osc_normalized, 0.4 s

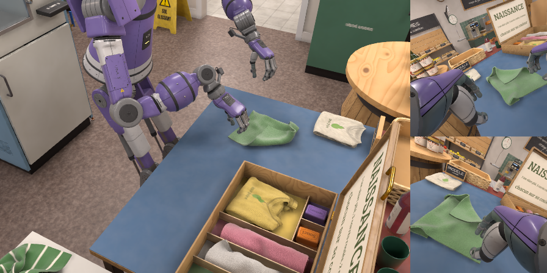R 435 -38 852, 13 12 -98, 97 -21 10, 30, tips 15 25 124, 21 70 125, 4 70 125, -13 71 122. L 425 197 922, 10 -26 -96, -96 24 -17, 35, tips 15 -22 124, 21 -72 125, 4 -72 125, -12 -73 121. Base. Camera 787 -1004 1699, -33 67 -66, 89 45 0

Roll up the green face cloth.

[0.013, 0.027, -0.068, 0.011, 0.010, -0.040, 0.33, 0.001, -0.002, 0.000, 0.000, 0.002, -0.004, 0.000, 0.004, 0.000, 0.000, 0.000, 0.000, -0.024, 0.062, 0.019, -0.016, -0.013, -0.037, 0.27, 0.000, 0.000, 0.000, 0.000, 0.000, 0.000, 0.000, 0.000, 0.000, 0.000, 0.000, 0.000, 0.000, 0.000, 0.000]
